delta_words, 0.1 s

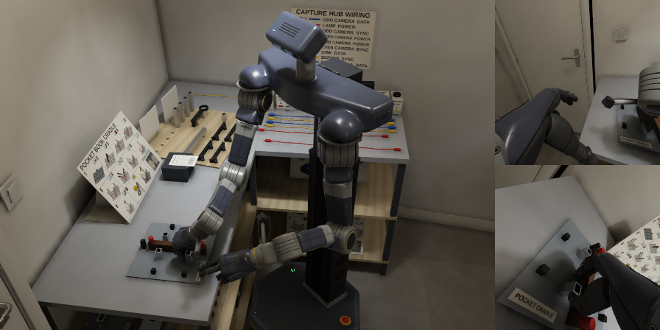R -272 1216 1131, 6 97 25, -98 2 19, 15, tips 15 31 124, 23 61 125, 6 61 125, -10 43 56, -22 42 51. L -135 1063 927, -45 80 39, 86 28 43, 96, tips 15 12 123, 23 -106 124, 6 -106 125, -10 -40 66, -21 -39 60. Base. Camera 1260, -3 60 80, 100 5 0

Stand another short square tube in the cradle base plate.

R right 0 tipaway 0 close 14t501513496i499493498m500494497r500500500l501500500 L right 0 tipaway 0t500500500i499500500m500500500r500500500l500500501 B500500500
